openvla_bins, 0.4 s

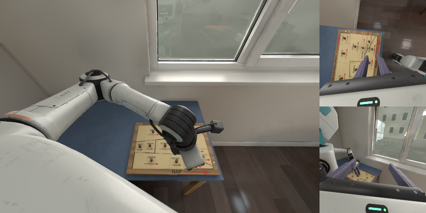R 435 109 -15, -47 -53 70, 88 -27 38, 128. L 119 189 427, 31 60 74, 25 70 -67, 32. Base. Head 26 46. Camera 587, 0 -70 -72

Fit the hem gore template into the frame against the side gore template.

128 128 128 128 128 128 255 115 123 117 128 128 128 64 128 128 128 128 128
